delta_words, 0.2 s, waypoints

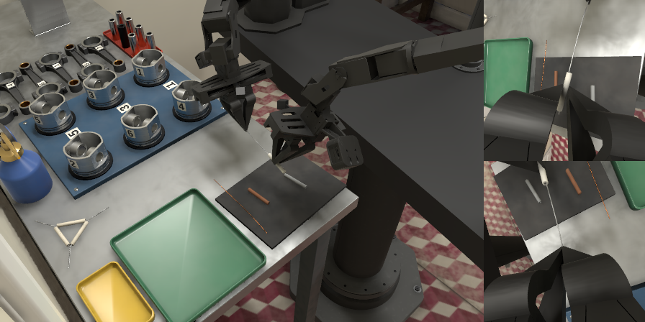R -19 582 649, 17 95 -26, -86 1 -51, 0. L 44 581 553, -46 89 -3, 77 42 48, 6. Camera 659, -3 72 69, 100 4 0

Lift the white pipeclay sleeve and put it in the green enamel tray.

R right 8 down 1 near 16 tipaway 0 L right 1 tipaway 0 close 5
